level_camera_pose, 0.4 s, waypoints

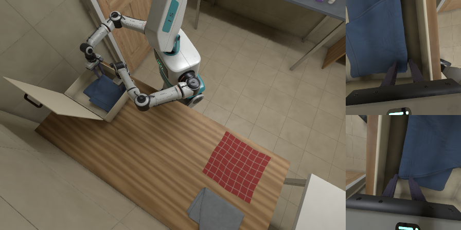R -603 1076 731, -6 99 -11, -47 -13 -87, 39. L -404 1075 613, -21 98 -2, 51 12 85, 39. Base. Camera 1119, -1 94 33, 100 1 0
R349769433494599489453487413039 L399769403479598498551512585039 B500500500

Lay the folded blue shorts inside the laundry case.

R351760436495600491453490412039 L401760406480598500551510586039
